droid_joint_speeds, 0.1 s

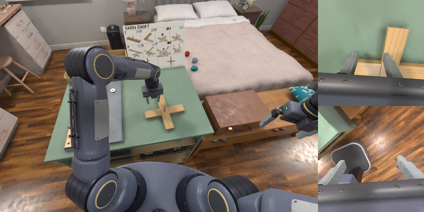R joints -15 -12 -36 106 -26 77 1, 287 -419 253, 0 0 -100, -30 -95 0, 110. L joints -18 50 -4 85 -21 52 47, 524 81 60, 0 0 -100, 32 -95 0, 52. Torso joints 490. Base. Camera 44 5 693, 57 5 -82, 8 -100 0

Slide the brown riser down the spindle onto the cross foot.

[0.00, 0.00, 0.00, 0.00, 0.00, 0.00, 0.00, 0.00, 0.43, -0.25, -0.05, 0.12, -0.02, -0.03, -0.47, 0.53, 0.000, 0.000, 0.000, 0.00]
